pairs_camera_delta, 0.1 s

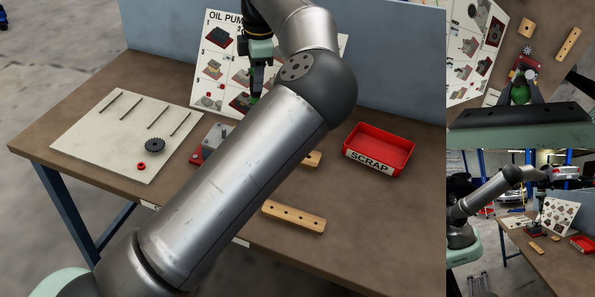R 78 -157 862, 2 71 70, 10 70 -71, 33. Camera 741, -1 -71 -70

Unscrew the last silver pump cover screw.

position x=+1 y=-2 z=-1 rotation rx=+0.0 ry=-12.1 rz=-11.3 grip=-33
